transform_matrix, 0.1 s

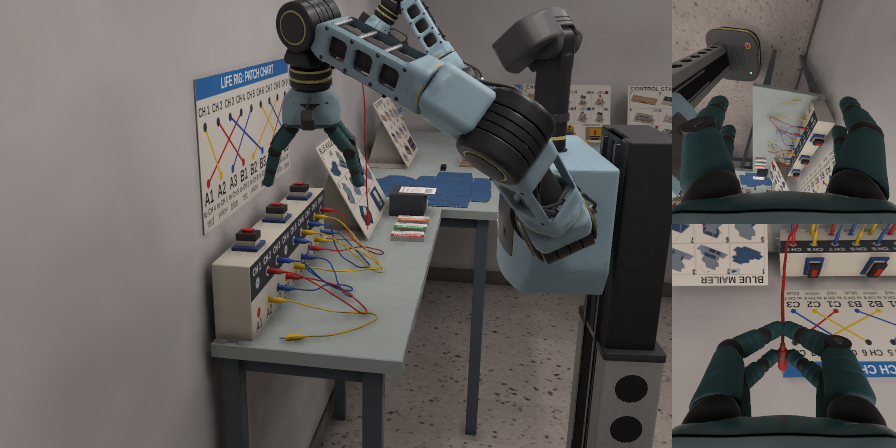R 454 -582 500, 56 -6 -83, 10 100 0, 0, tips 18 -6 129, 19 4 128, -19 9 130, -19 -12 130. L 439 272 404, 2 -20 -98, 100 8 0, 112, tips 19 66 131, 19 -66 131, -19 -66 131, -19 66 131. Base. Camera 289 1290 638, 11 -95 -29, -99 -11 -1
right matrix: -0.824 0.097 0.558 0.454 0.079 0.995 -0.057 -0.582 -0.561 -0.003 -0.828 0.500; gripper: 0.000; thumb: 0.018 -0.006 0.129; index: 0.019 0.004 0.128; middle: -0.019 0.009 0.130; ring: -0.019 -0.012 0.130
left matrix: -0.073 0.997 0.016 0.439 0.976 0.075 -0.204 0.272 -0.204 0.001 -0.979 0.404; gripper: 0.112; thumb: 0.019 0.066 0.131; index: 0.019 -0.066 0.131; middle: -0.019 -0.066 0.131; ring: -0.019 0.066 0.131
base: 0.000 0.000 0.000

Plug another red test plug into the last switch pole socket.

right matrix: -0.824 0.097 0.558 0.454 0.079 0.995 -0.057 -0.583 -0.561 -0.003 -0.828 0.500; thumb: 0.018 0.008 0.121; index: 0.019 -0.017 0.114; middle: -0.019 -0.019 0.113; ring: -0.019 0.016 0.114
left matrix: -0.074 0.997 0.016 0.439 0.976 0.075 -0.204 0.272 -0.204 0.001 -0.979 0.404
